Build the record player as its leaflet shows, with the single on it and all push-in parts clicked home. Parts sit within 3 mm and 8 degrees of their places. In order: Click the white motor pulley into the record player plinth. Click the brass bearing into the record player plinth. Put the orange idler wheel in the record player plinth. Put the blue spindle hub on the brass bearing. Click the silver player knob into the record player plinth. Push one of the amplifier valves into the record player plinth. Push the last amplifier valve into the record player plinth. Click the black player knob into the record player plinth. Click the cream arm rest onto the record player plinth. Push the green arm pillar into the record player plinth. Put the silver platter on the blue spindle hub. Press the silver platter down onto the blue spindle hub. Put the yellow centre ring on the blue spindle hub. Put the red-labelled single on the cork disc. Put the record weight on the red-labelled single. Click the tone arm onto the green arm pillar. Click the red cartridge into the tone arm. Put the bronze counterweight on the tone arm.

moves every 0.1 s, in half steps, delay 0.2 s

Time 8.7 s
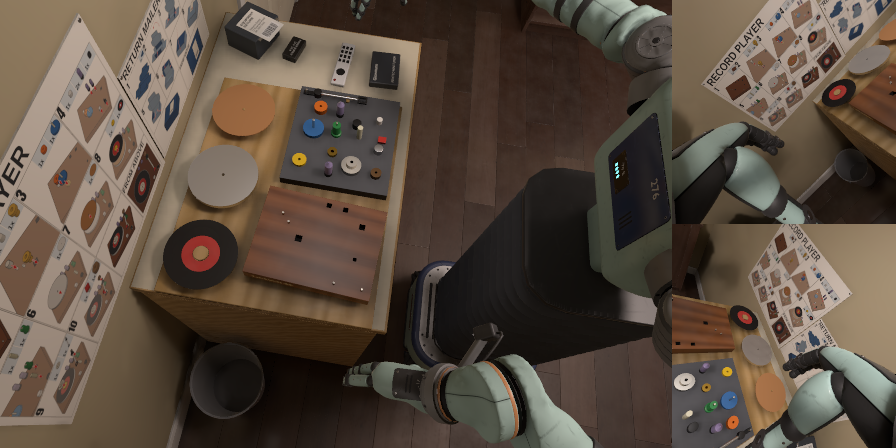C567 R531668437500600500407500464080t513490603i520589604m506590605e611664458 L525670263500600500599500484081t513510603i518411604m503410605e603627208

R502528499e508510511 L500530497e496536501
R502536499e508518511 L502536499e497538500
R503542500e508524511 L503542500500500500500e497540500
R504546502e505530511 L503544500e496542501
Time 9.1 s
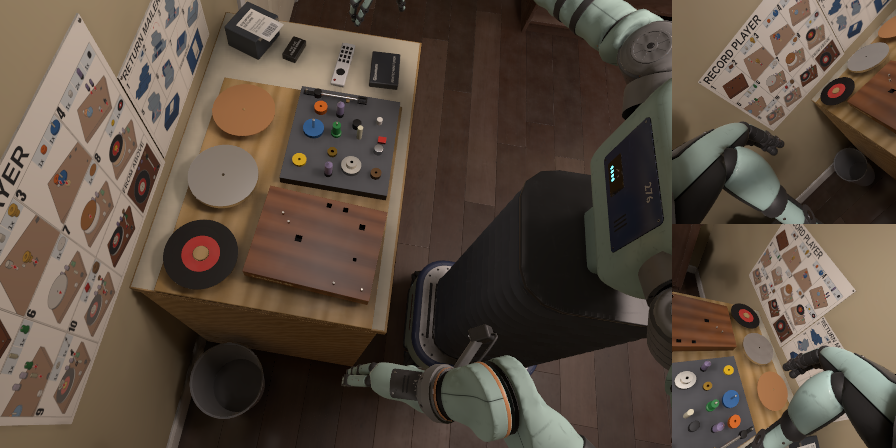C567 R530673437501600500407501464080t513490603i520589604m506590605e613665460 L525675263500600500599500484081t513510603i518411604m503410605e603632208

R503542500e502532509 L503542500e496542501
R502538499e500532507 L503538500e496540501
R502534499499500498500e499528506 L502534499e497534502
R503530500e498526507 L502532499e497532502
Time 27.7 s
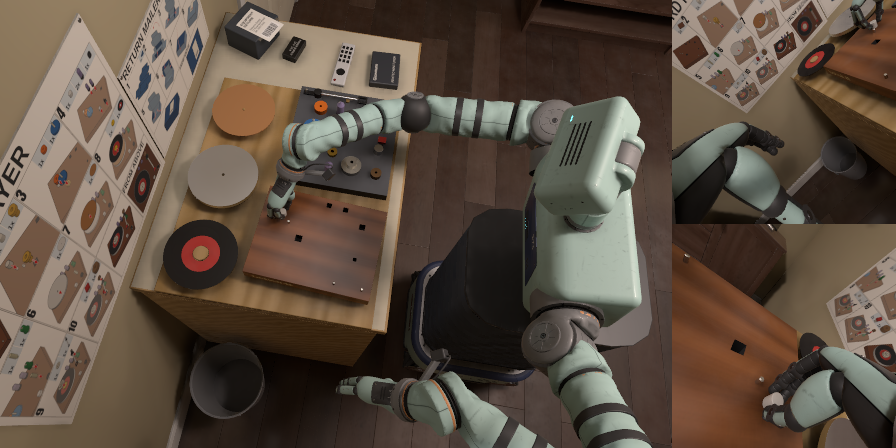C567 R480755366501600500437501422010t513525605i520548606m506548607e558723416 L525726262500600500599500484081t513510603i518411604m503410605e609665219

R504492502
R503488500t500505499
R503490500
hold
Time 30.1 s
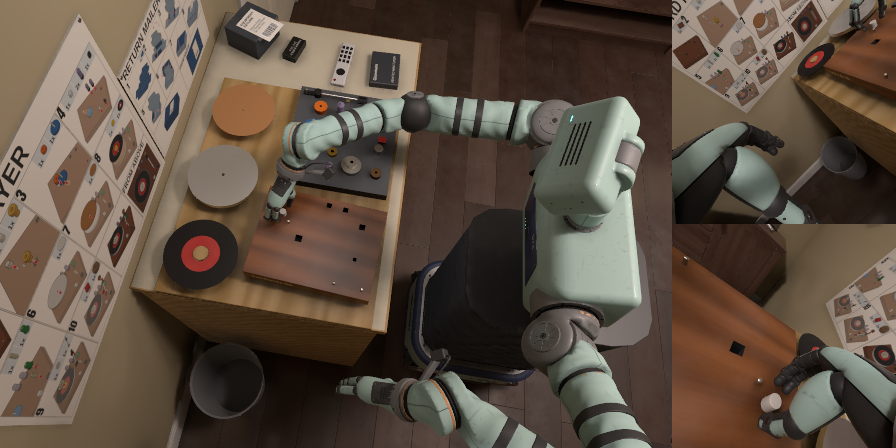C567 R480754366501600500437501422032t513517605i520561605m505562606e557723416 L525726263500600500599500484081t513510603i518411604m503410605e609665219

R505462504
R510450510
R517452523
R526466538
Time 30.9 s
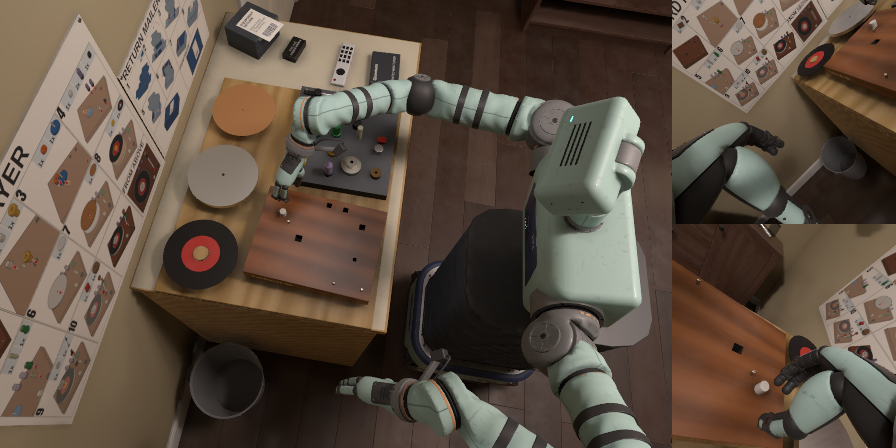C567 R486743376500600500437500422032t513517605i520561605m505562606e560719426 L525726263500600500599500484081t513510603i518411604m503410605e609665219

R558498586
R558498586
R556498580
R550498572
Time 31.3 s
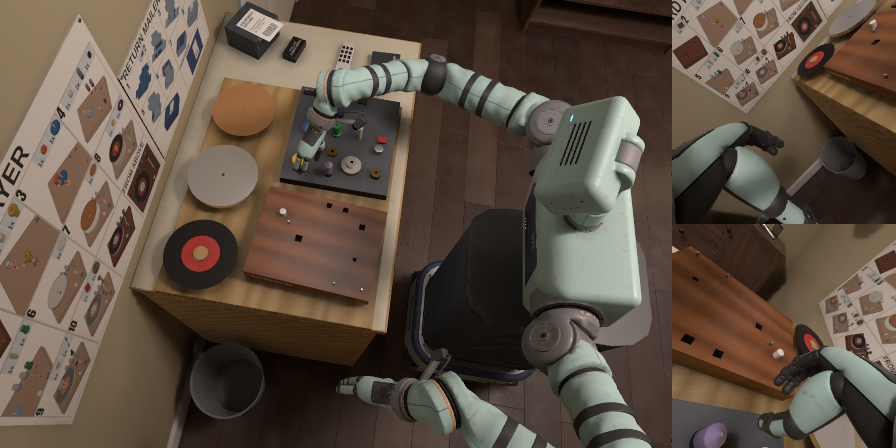C567 R498743394500600500437500422032t513517605i520561605m505562606e571722443 L525726263500600500599500484081t513510603i518411604m503410605e609665219

R541506562
R534518550
R525526534
R513532518
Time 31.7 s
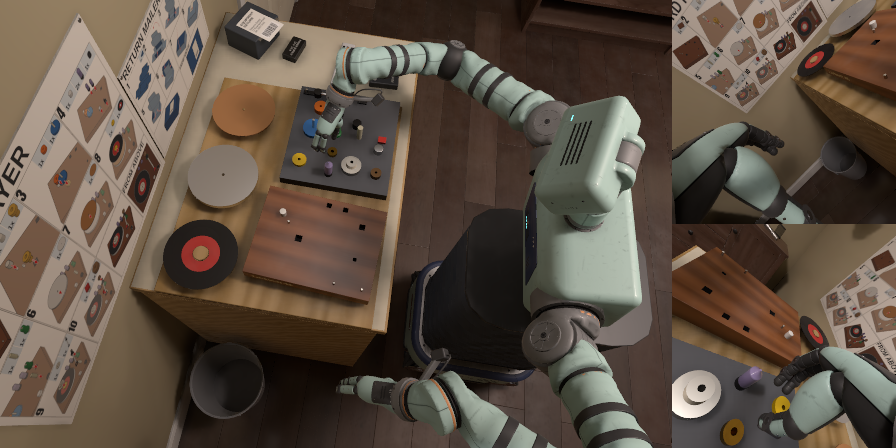C567 R508744409500600500437500422032t513517605i520561605m505562606e583722454 L525726263500600500599500484081t513510603i518411604m503410605e609665219

R506526508500502500500
hold
R503500500
hold
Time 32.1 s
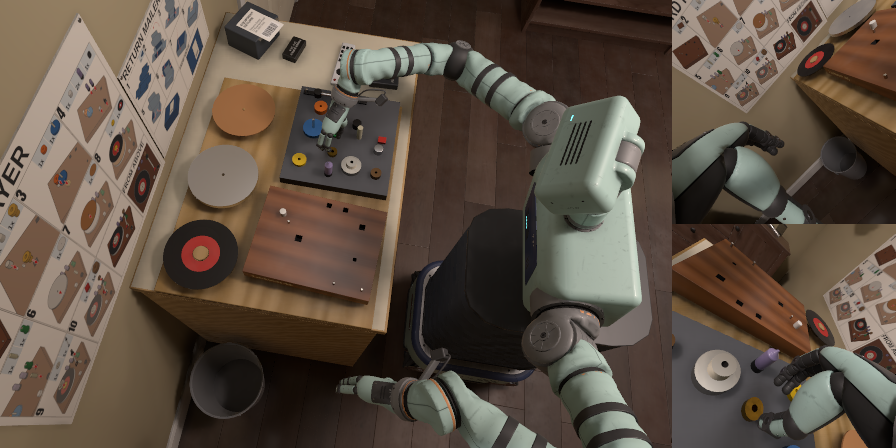C567 R510750412500600500437500423032t513517605i520561605m505562606e588726457 L525726263500600500599500484081t513510603i518411604m503410605e609665219

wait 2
R502498499
R500498497
hold
R502498499
hold
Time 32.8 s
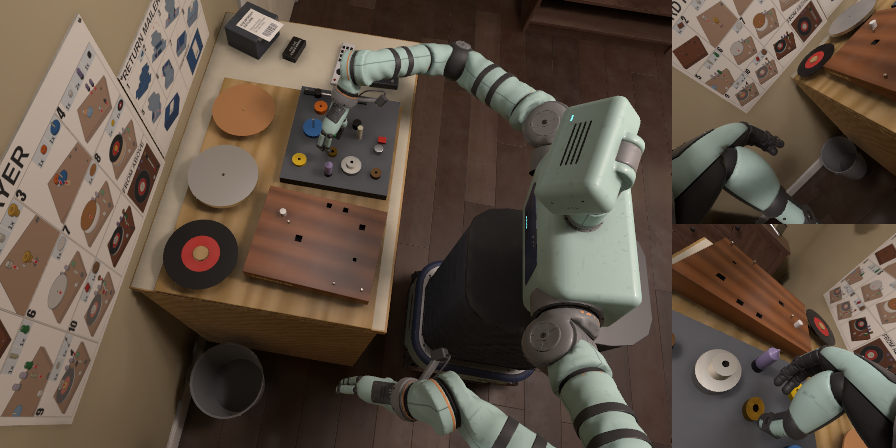C567 R510750412500600500437500423032t513517605i520561605m505562606e588726457 L525726263500600500599500484081t513510603i518411604m503410605e609665219

hold
R504518499
R504538499
R503542500
R503536500
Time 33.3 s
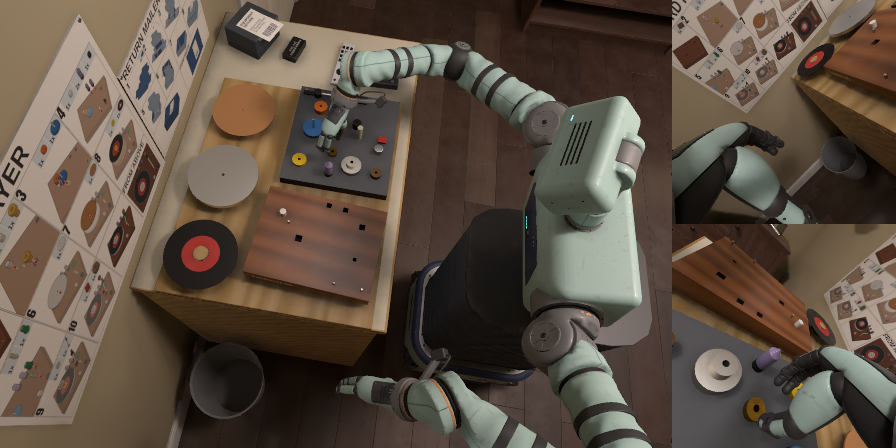C567 R510753412500600500437500423032t513517605i520561605m505562606e588727457 L525726263500600500599500484081t513510603i518411604m503410605e609665219

R502520499
hold
hold
hold
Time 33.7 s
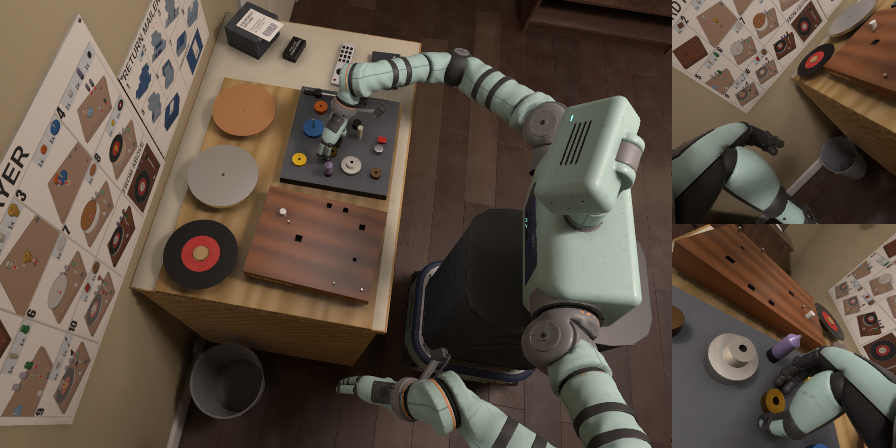C567 R510760412500600500436500423032t513517605i520561605m505562606e590731457 L525726263500600500599500484081t513510603i518411604m503410605e609665219

R503496500t500507500i500495500m500494500
hold
Rt500507500i500495500m500494500
Rt500506500i500494500m500494500
Rt500500499i500494500m500494500
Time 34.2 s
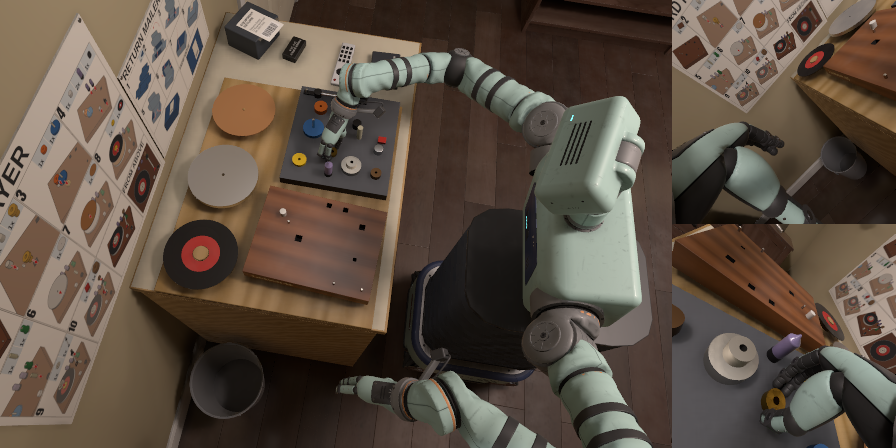C567 R510760412500600500437500423023t513522605i520557605m505557606e590731457 L525726263500600500599500484081t513510603i518411604m503410605e609665219

Rt500504499i500498500m500498499
Rt501509498i499498499m500498498
Rt501511498
R503490500t501511498i499497499m500496499
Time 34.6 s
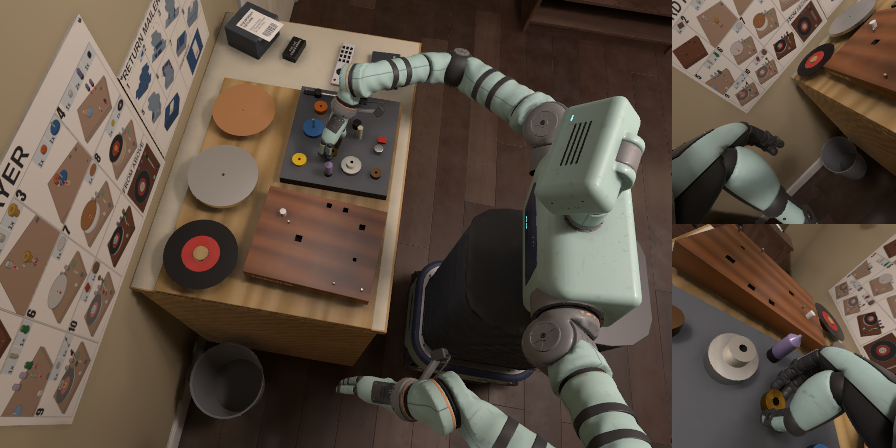C567 R510760412500600500437500423020t513521605i520554606m505554606e590731457 L525726263500600500599500484081t513510603i518411604m503410605e609665219

R502476499t500509498i500495499
R502464499
R503458500
R503448500
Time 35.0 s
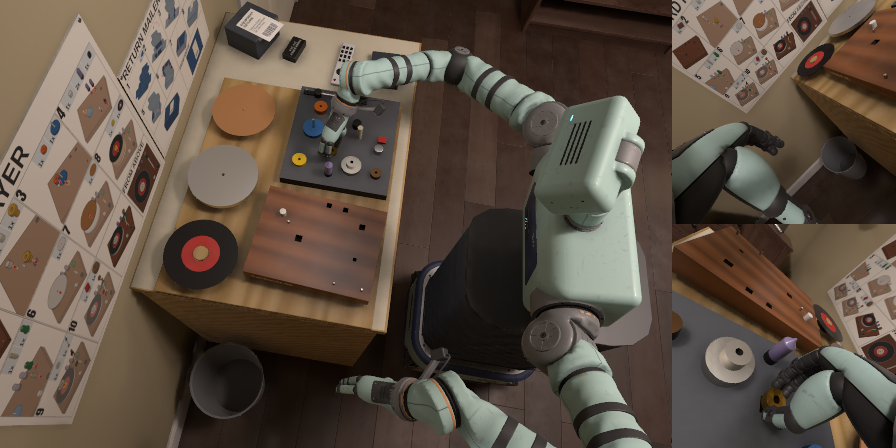C567 R510757412500600500437500423019t513524605i520556606m505555606e589730457 L525726263500600500599500484081t513510603i518411604m503410605e609665219

R502434499
R498432491500498500500
R495440479500494500500
R488454464500490500500
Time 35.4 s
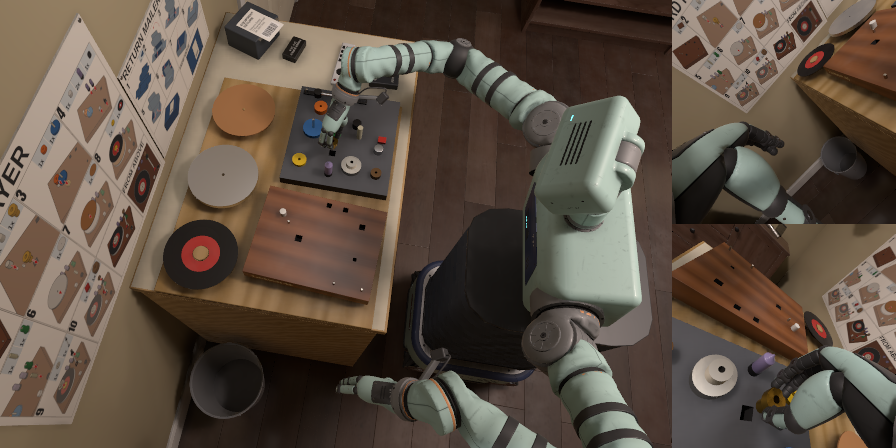C567 R510746412500600500437500423019t513524605i521556606m505555606e588724458 L525726263500600500599500484081t513510603i518411604m503410605e609665219

R485474449500488500500
R480488433498484501500
R474494417498480501500
R470496405500478500500
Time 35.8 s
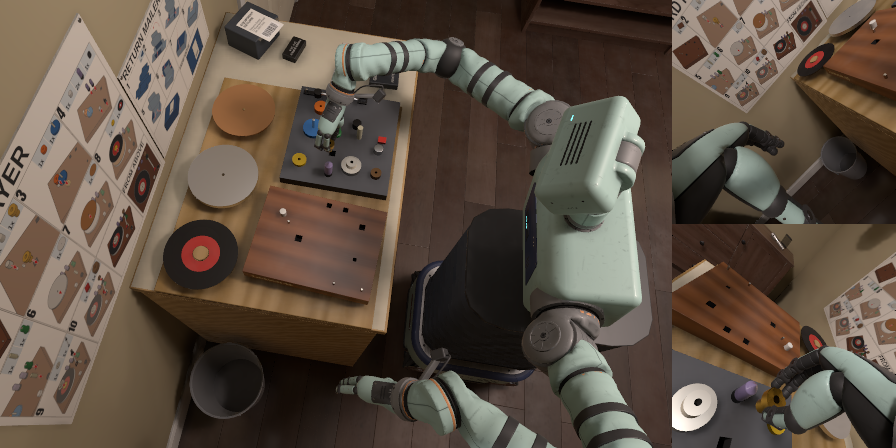C567 R507738402500600500443500418019t513524605i521556606m505555606e581719453 L525726263500600500599500484081t513510603i518411604m503410605e609665219

R468496402501476502500t502508498m500495498
R469496401500476503500
R469496401498476501500
R469496404500476500500
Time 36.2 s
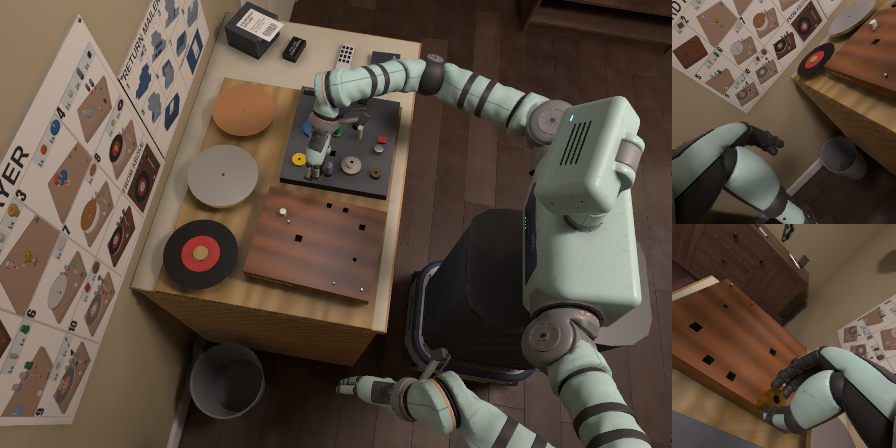C567 R500738381500600500459501409019t513524605i521556606m505555606e568719440 L525726263500600500599500484081t513510603i518411604m503410605e609665219

R470496408500478500500
R475500419500480503500
R480508433500484503500
R486520451498488501500
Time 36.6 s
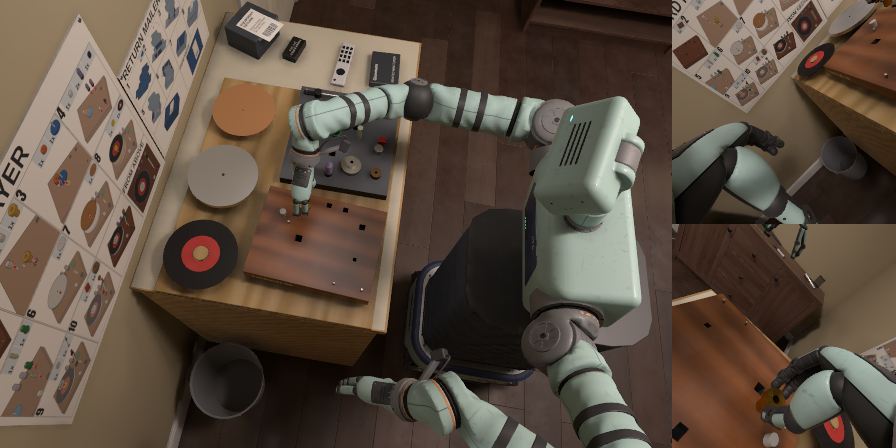C567 R493738360501600500475501403019t514524605i521556606m505555606e557716419 L525726263500600500599500484081t513510603i518411604m503410605e609665219

R492538469498492501500
R497546485500496503500
R500542497
R504530502
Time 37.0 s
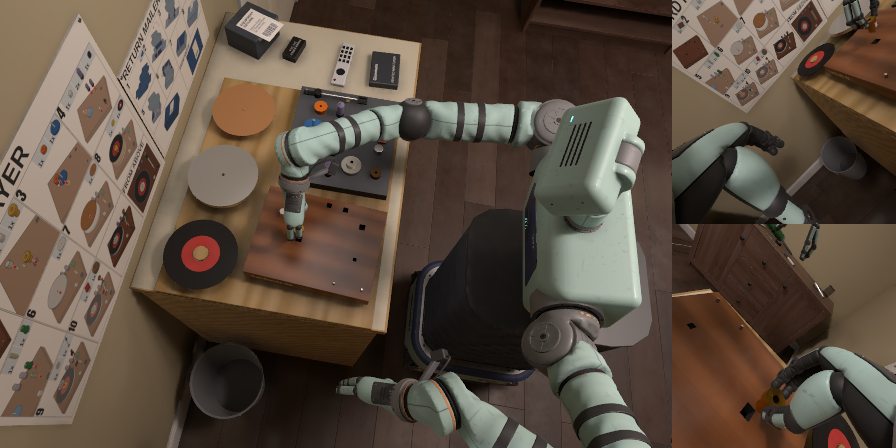C567 R490745350501600500484500401019t514524605i521556606m505555606e554715406 L525726262500600500599500484081t513510603i518411604m503410605e609665219

R504512502
hold
hold
hold
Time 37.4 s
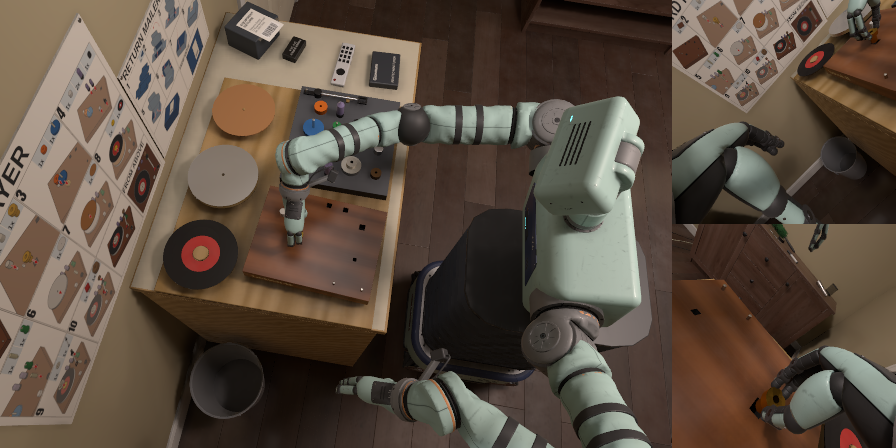C567 R489750350500600500484500401019t514524605i521556606m505555606e555720405 L525726263500600500599500484081t513510603i518411604m503410605e609665219

hold
hold
R504494505
hold
R504496502
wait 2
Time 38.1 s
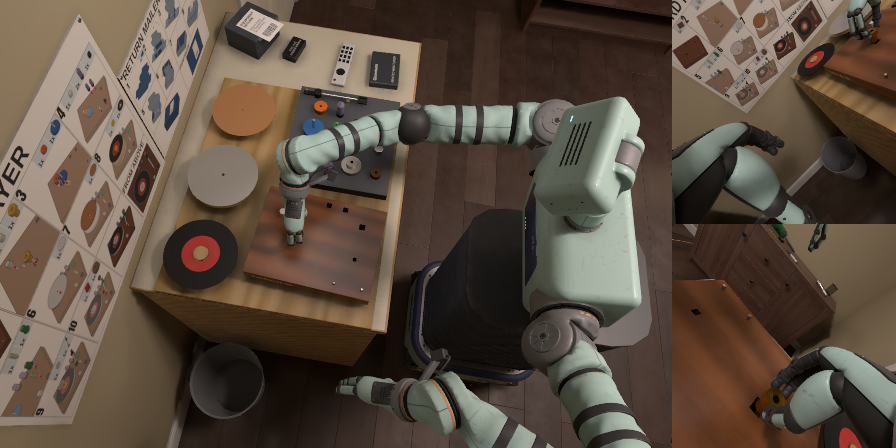C567 R489750350500600500484500401019t514524605i521556606m505555606e555720405 L525726263500600500599500484081t513510603i518411604m503410605e609665219

R506500501t499508498m500496499
R506504501
R504506502
R504506502
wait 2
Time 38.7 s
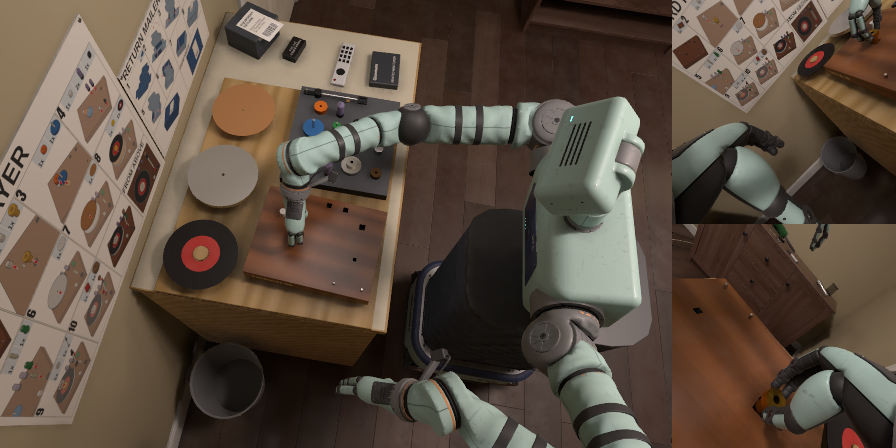C567 R490752350500600500484500401019t513524605i521555606m505555606e555721406 L525726263500600500599500484081t513510603i518411604m503410605e609665219

hold
R504504502t502508498i498495498m500496498
R504512502
R503514500
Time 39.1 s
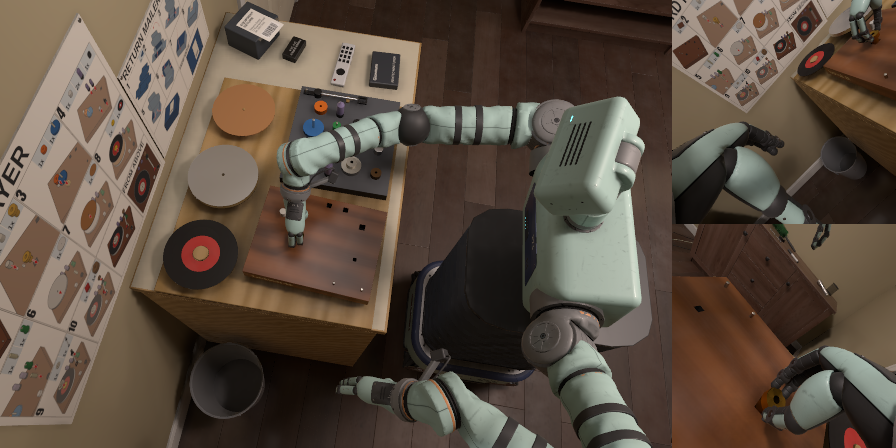C567 R490753350500600500484500401019t512524605i521555606m505555606e555721406 L525726263500600500599500484081t513510603i518411604m503410605e609665219

R503512500
R504506502
hold
hold
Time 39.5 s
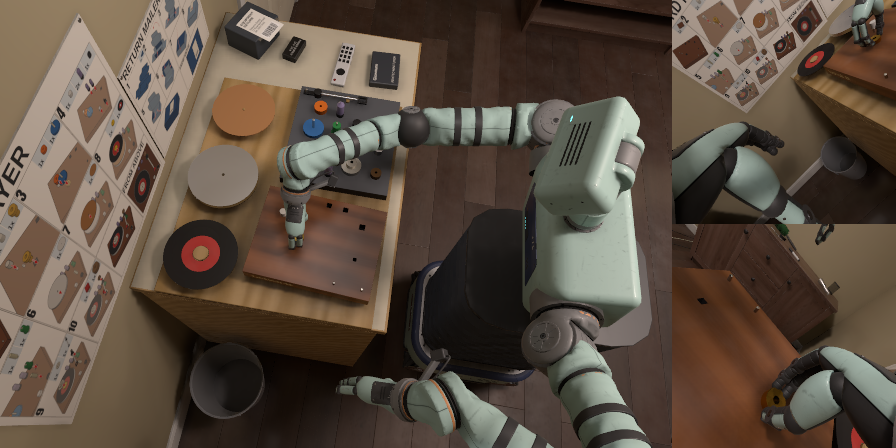C567 R490756350500600500484500401019t513523605i519555605m505554605e555723406 L525726263500600500599500484081t513510603i518411604m503410605e609665219

Rt500507498i500497499m500498499
Rt500502500i500499500m500499500
Rt500499500i500501500m500501500
Rt500499500i500501500m500501500
Rt500498500i500502500m500502500
Rt500498500i500503500m500503500
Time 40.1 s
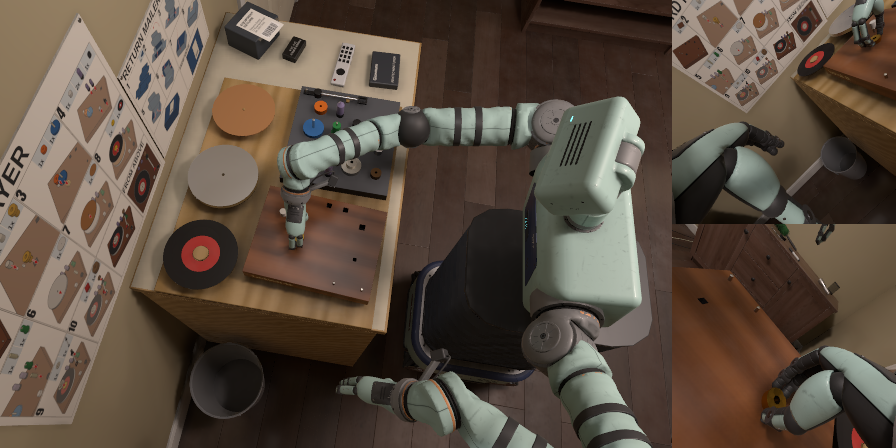C567 R490756350500600500484500401021t513522605i520556605m505555605e555723406 L525726263500600500599500484081t513510603i518411604m503410605e609665219

Rt500494500i500506500m500506500
Rt500495500i500504500
Rt500497500
hold
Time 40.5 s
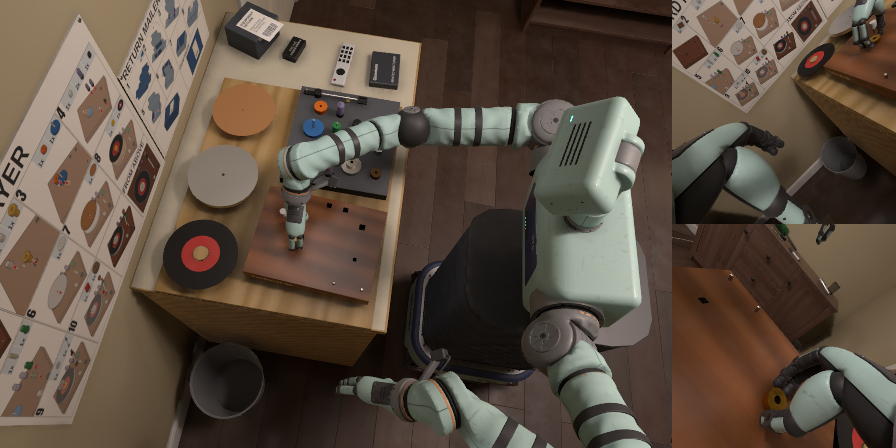C567 R490756350500600500484500401029t513518605i520561605m505560605e555723406 L525726263500600500599500484081t513510603i518411604m503410605e609665219

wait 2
R503494500
R502484499
R502474496
R501480484
R498490474
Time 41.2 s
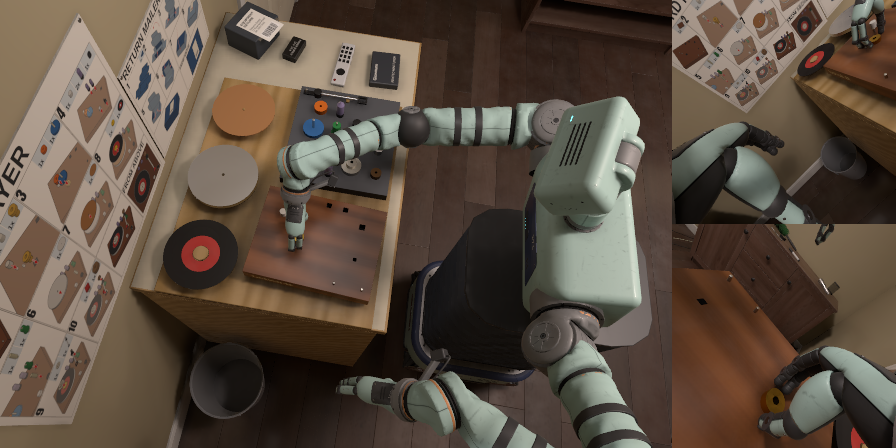C567 R490755350500600500484500401032t513517605i520562605m505562605e555722405 L525726263500600500599500484081t513510603i518411604m503410605e609665219

R498500477
R499508486500500500500
R501512494
R503518500t500501499
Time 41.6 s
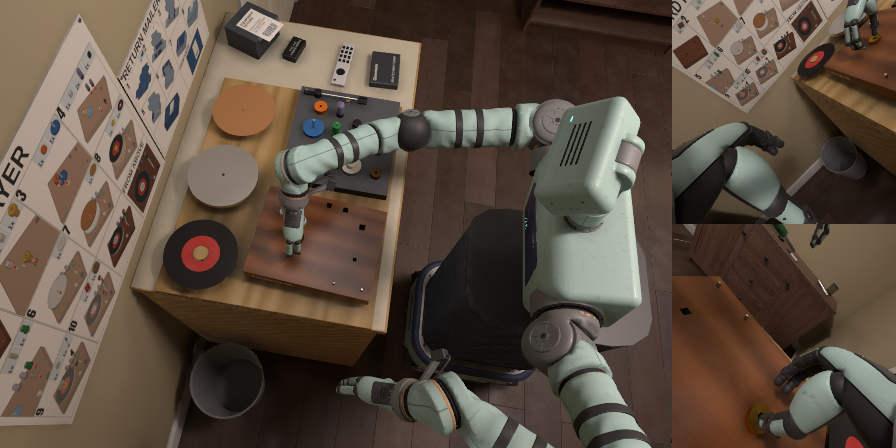C567 R489753345500600500484500401032t513517605i520562605m505562605e554720401 L525726262500600500599500484081t513510603i518411604m503410605e609665219

R504526502
R502530503t501503500
R500530503t502503500
Rt503504501
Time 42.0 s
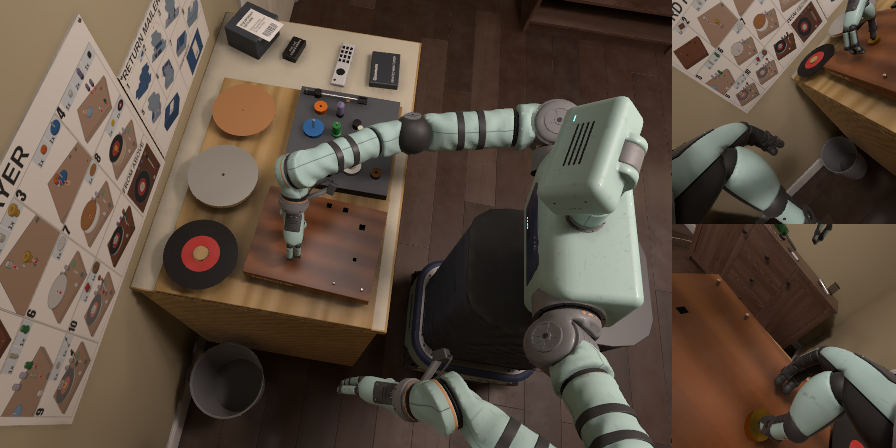C567 R489754344500600501484501401034t511515604i520562605m505562605e554720399 L526726263500600500599500484081t513510603i518411604m503410605e609665218

Rt504504501
R498526504t504505501
R499512506t505506501
R501498504
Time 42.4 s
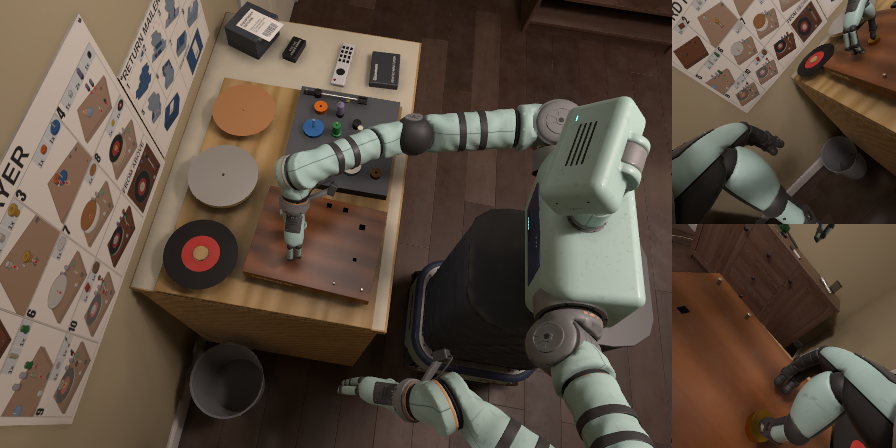C567 R489754344500600502484502401035t510514604i520562605m505562605e554720398 L526726262500600500599500484081t513510603i518411604m503410605e608665218

R502490509
R506486515t503505500
R511488525t501502500
R512496531t498498500
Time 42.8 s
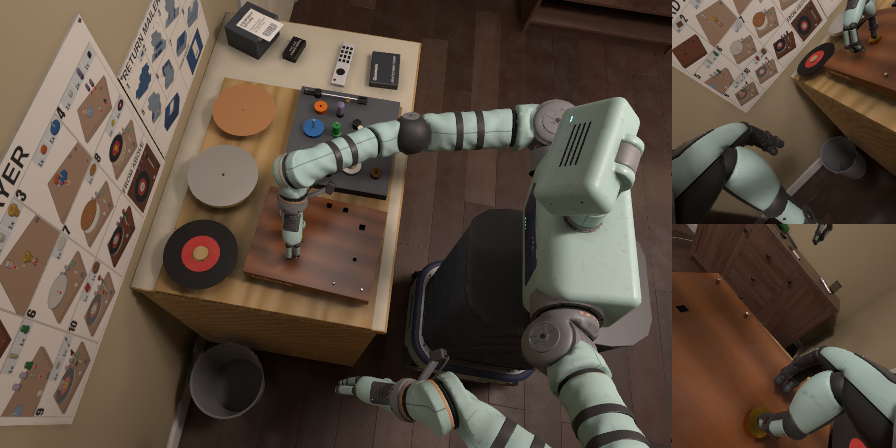C567 R488754345501600502484502401031t514518605i520562605m505562605e554720399 L525727263501600500599499484081t513510603i518411604m503410605e608665218

R508512521
R503520510t498497500
R502514503
hold
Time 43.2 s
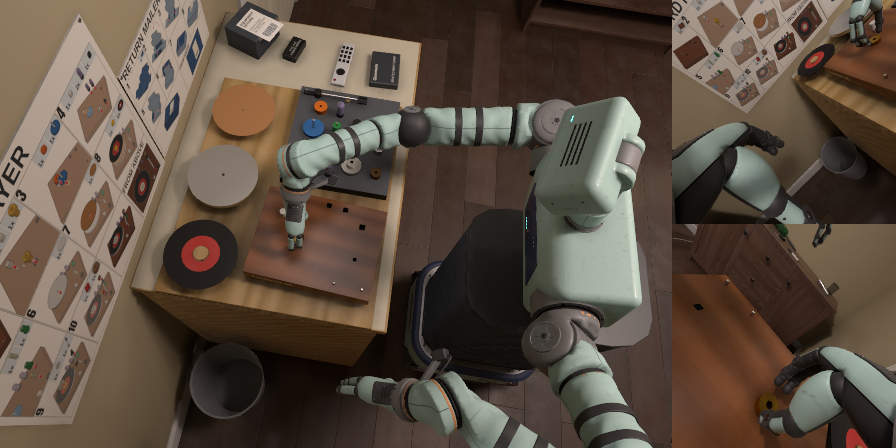C567 R490754350500600500484500401030t514519605i520562605m505562605e555722405 L525726263500600500599500484081t513510603i518411604m503410605e609665219

R504498502
hold
Rt500503500i500497500m500497500
Rt500506500i500495500m500495500
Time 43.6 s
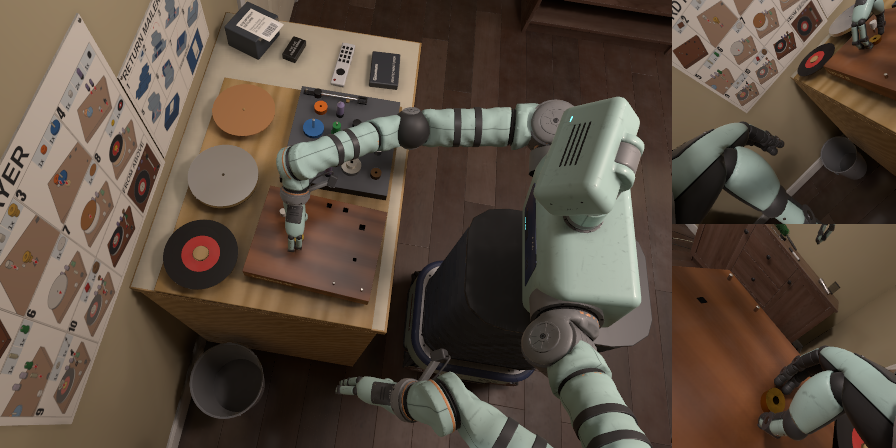C567 R490756350500600500484500401032t513517605i520562605m505562605e555723405 L525726262500600500599500484081t513510603i518411604m503410605e609665219

Rm500495500
Rt500505500i500495500m500495500
Rt499500500i500495500m500495500
Ri500495500m500495500
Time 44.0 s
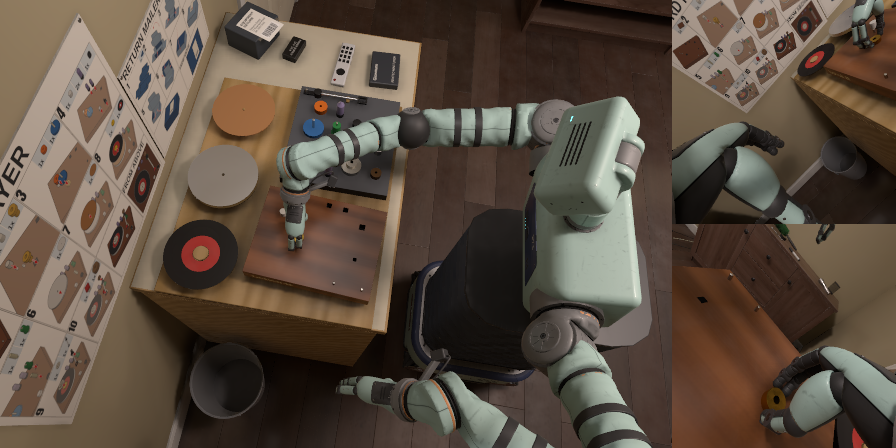C567 R489756350500600500484500401024t513521605i520558605m505558605e555723405 L525726263500600500599500484081t513510603i518411604m503410605e609665219

Ri500500499
Rt500506499i500498499m500499499
hold
R504492502t501507499m500499499
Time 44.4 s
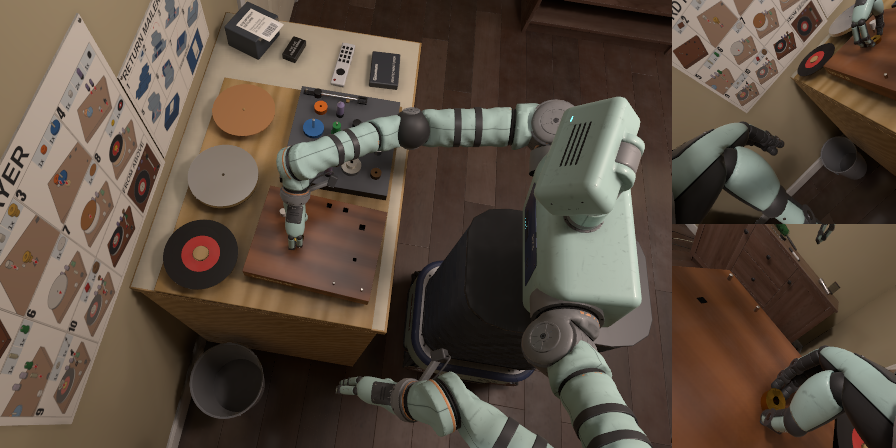C567 R489756350500600500484500401021t513521605i520555606m505554606e555723405 L525726262500600500599500484081t513510603i518411604m503410605e609665219

R503488500
R503490500t501505499
hold
Ri499497500
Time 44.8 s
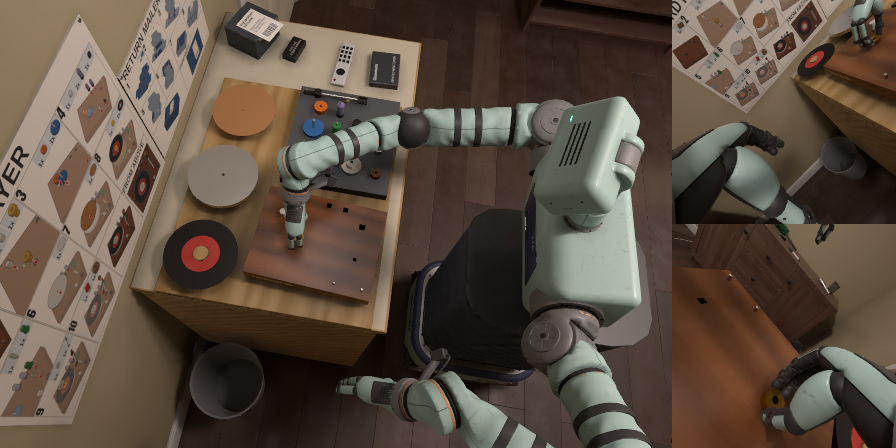C567 R489756350500600500484500401019t513523605i520555605m505554605e555723405 L525726263500600500599500484081t513510603i518411604m503410605e609665219

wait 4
R504498499
hold
hold
Rt501504499
Rt500501500i500499500
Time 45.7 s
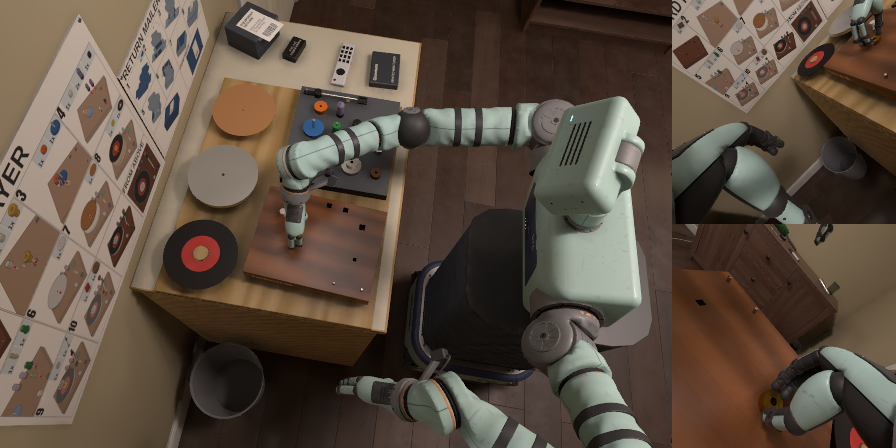C567 R489755350500600500484500401019t512522605i520554606m505553605e555723405 L525726263500600500599500484081t513510603i518411604m503410605e609665219

Rt500499500i500501500m500501500
Rt500499500i500502500m500502500
Rt500498500i500503500m500503500
Rt500498500i500503500m500503500
Rt501495500i500506500m500506500
Rt501491499i500510499m500510500
Rt500493499m500509500
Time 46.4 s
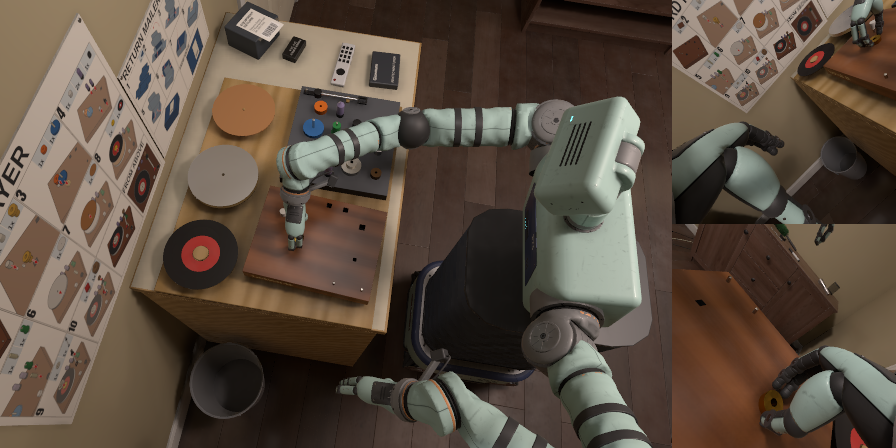C567 R490755350500600500484500401025t512519605i520558606m505557605e555723405 L525726263500600500599500484081t513510603i518411604m503410605e609665219

Rt500496500i500505500
hold
hold
hold
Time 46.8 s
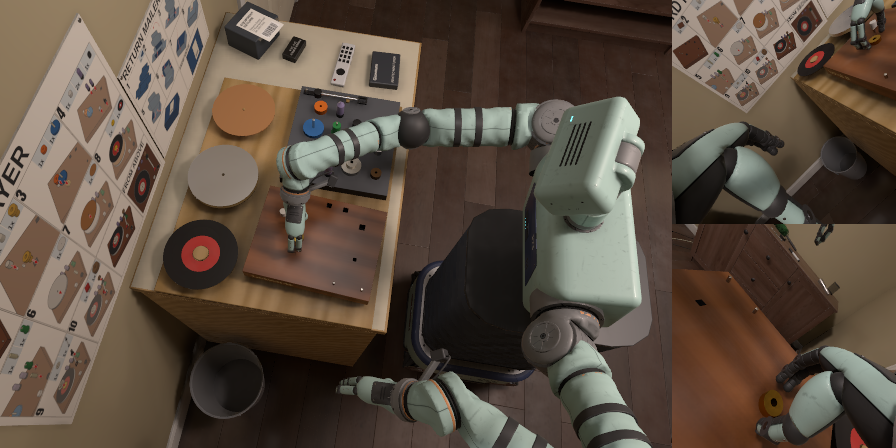C567 R490755350500600500484500401042t513512605i520567605m505566605e555723405 L525726263500600500599500484081t513510603i518411604m503410605e609665219

hold
R504494502
R504482502
R502466503
R504450509500502500500
R507444520500506500500
R508456538500512500500
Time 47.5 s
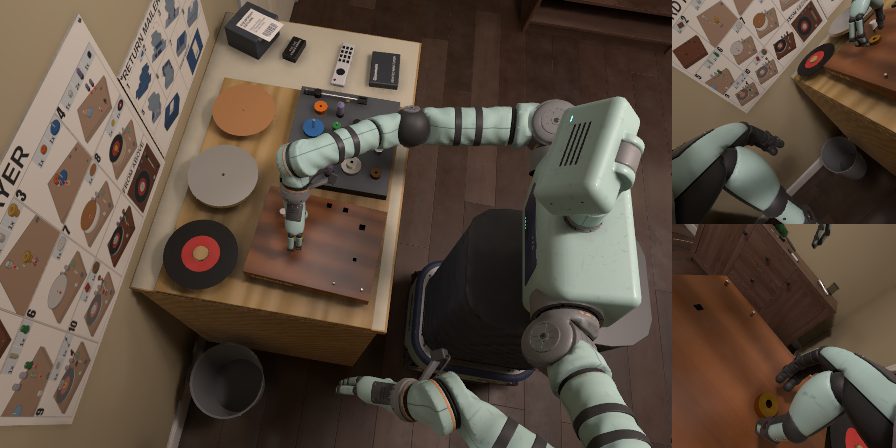C567 R489752350500600500484500401042t513512605i520567606m505566605e555721405 L525726263500600500599500484081t513510603i518411604m503410605e609665219

R511474559500518500500
R514488579500524500500
R516494593499528498500e529508583
R517498601499530498500
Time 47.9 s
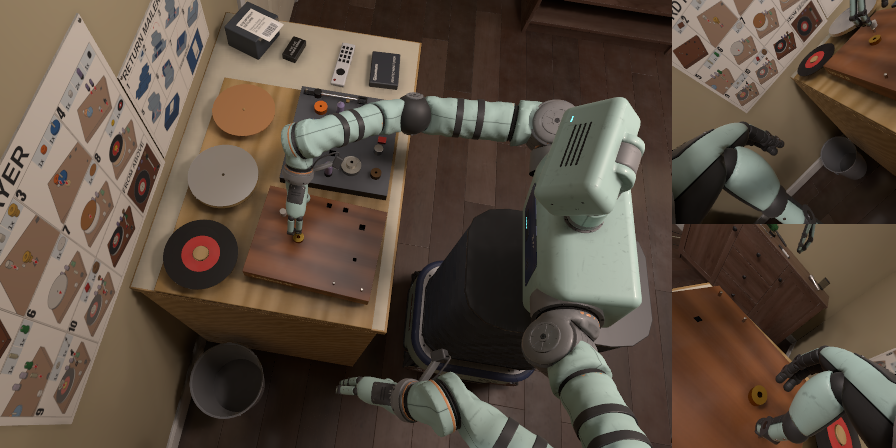C567 R491743358500600501475501403042t513512605i520567606m505566605e556719414 L525726262500600500599500484081t513510603i518411604m503410605e609665219

R516498607500532500500
R518496609500534500500
R518496609500534500500
R518498609500532500500
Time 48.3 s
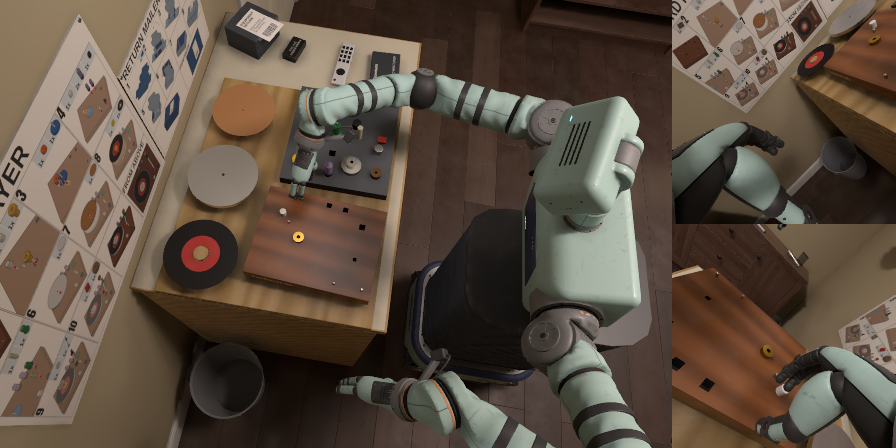C567 R493743380500600500454500411042t513512605i520567606m505566605e564721433 L525726263500600500599500484081t513510603i518411604m503410605e609665219

R516498607500532500500
R516498607500534500500
R516496607502534499500
R516498607502532499500
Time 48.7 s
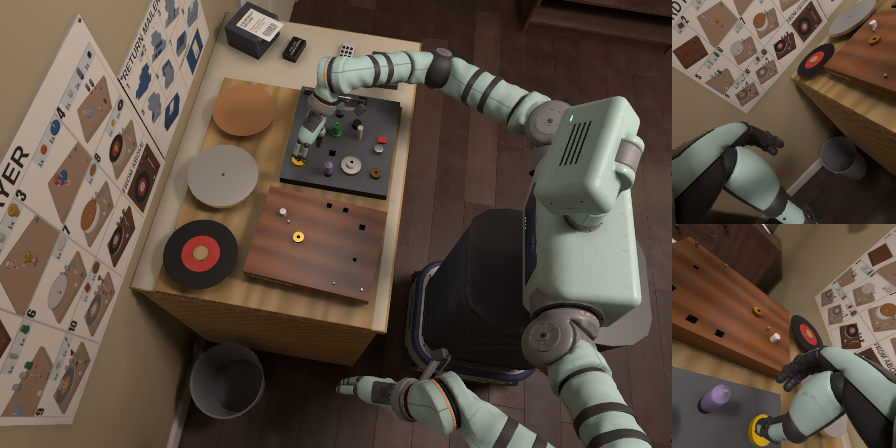C567 R497743404500600500433500426042t513512605i520567606m505566605e575721448 L525726263500600500599500484081t513510603i518411604m503410605e609665219

R516498607500532500500
R516498600500532500500
R515498591500530500500
R513504575502524499500
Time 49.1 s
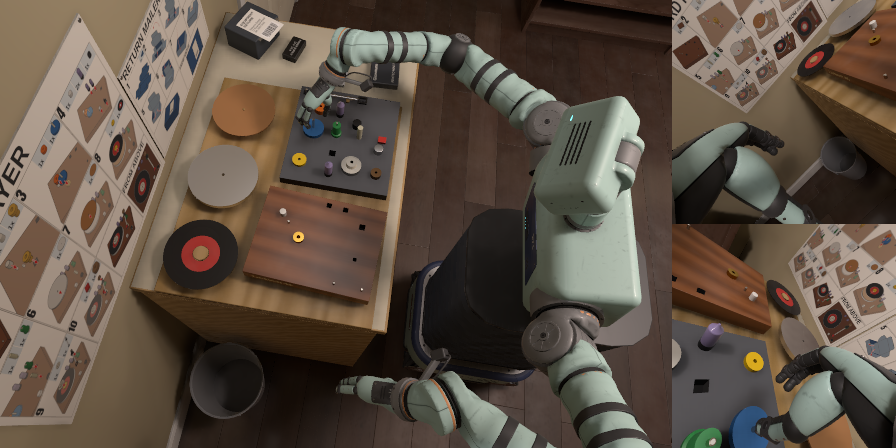C567 R500743427500600500416500446042t513512605i520566606m505566605e587719458 L525726263500600500599500484081t513510603i518411604m503410605e609665219

R511514556502518499500
R506524535500510500500
R505532516500504500500
R502520503
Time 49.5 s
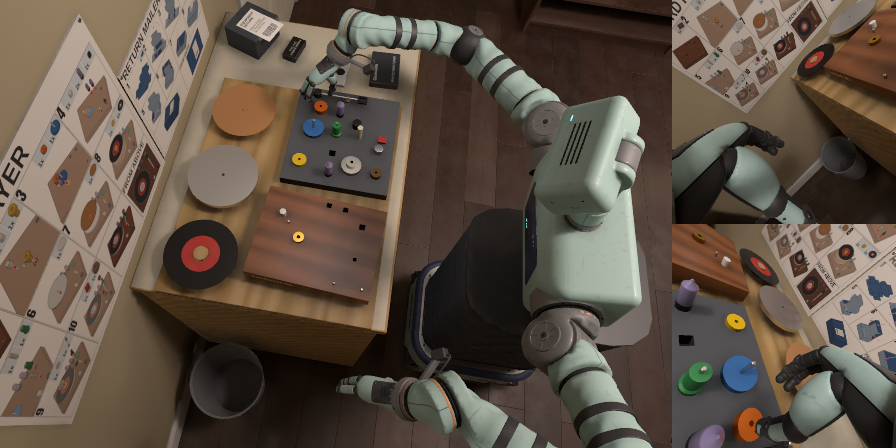C567 R502745444500600500407500462042t513512605i520566606m505566605e593718462 L525726263500600500599500484081t513510603i518411604m503410605e609665219

R502504499
hold
hold
hold
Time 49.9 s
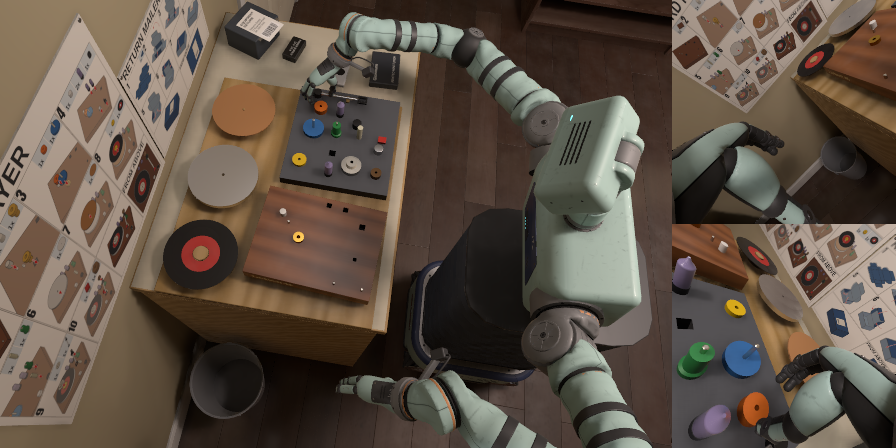C567 R502750447501600500407500464042t513512605i520566606m505566605e594720463 L525726263500600500599500484081t513510603i518411604m503410605e609665219

hold
hold
R500496497
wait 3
R503518500
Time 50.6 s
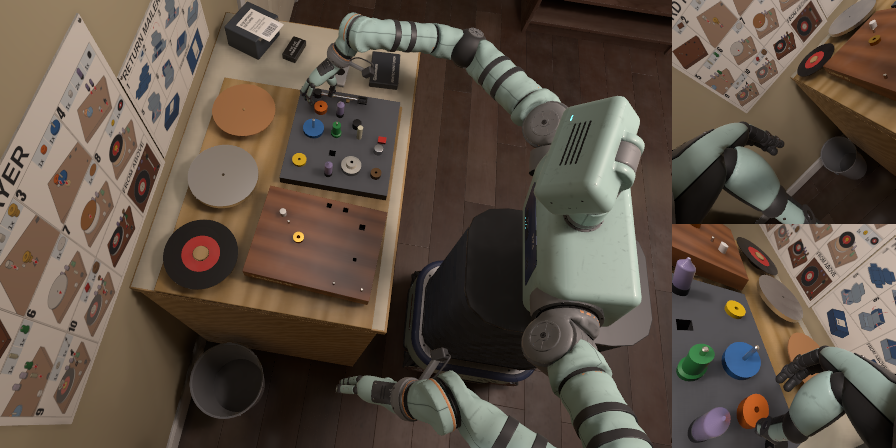C567 R502750446501600500407501464042t513512605i520566606m505566605e594720462 L525726263500600500599500484081t513510603i518411604m503410605e609665219

R504540502501502502500
R504544502
R503536500
R502520499
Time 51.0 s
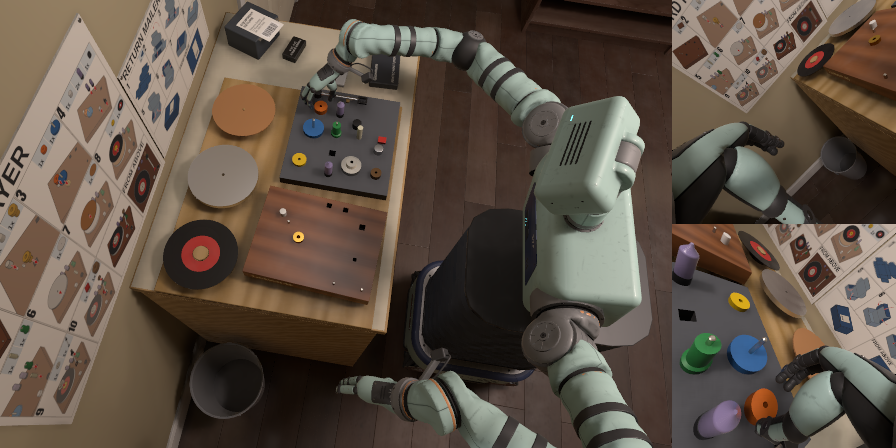C567 R502755447500600500406500465042t513512605i520566606m505566605e595722462 L525726263500600500599500484081t513510603i518411604m503410605e609665219

hold
hold
hold
Rt500507500i500495500m500495500
hold
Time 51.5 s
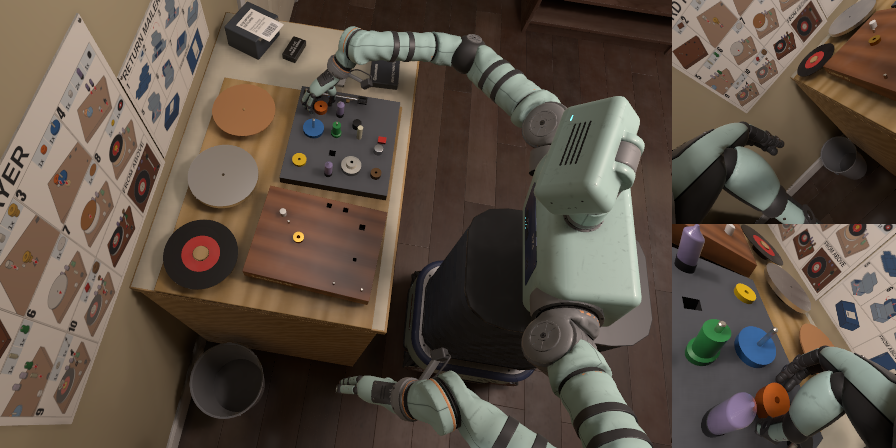C567 R502760447500600500406500465042t513512605i520566606m505566605e596725462 L525726263500600500599500484081t513510603i518411604m503410605e609665219

Ri500494500m500495500
Rt500505500i500494500m500495500
Rt500500499i500499500m500495500
Rm500498500
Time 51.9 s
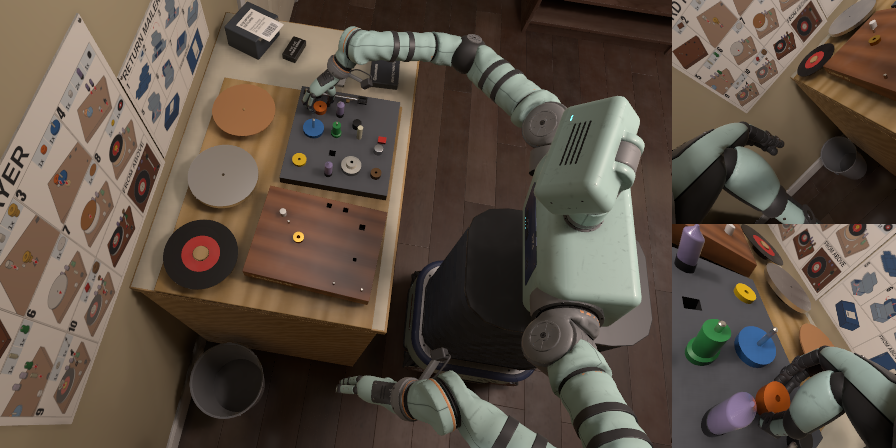C567 R502760447500600500406500465031t513517605i520562606m505561605e596725462 L525726263500600500599500484081t513510603i518411604m503410605e609665219

Rt500506499i500497499
Rt501509499i500495499m500499499
R503486500t500507499i500496499m500499499
R503466500
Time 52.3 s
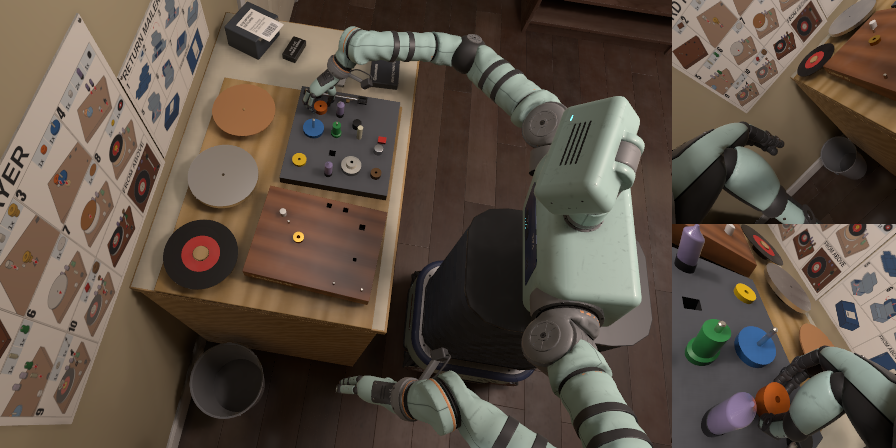C567 R502760447500600500406500465030t513517604i520561605m505560606e596725462 L525726263500600500599500484081t513510603i518411604m503410605e609665219

R502446499
R501434494
R499434486
R496446468500502500500t501506499
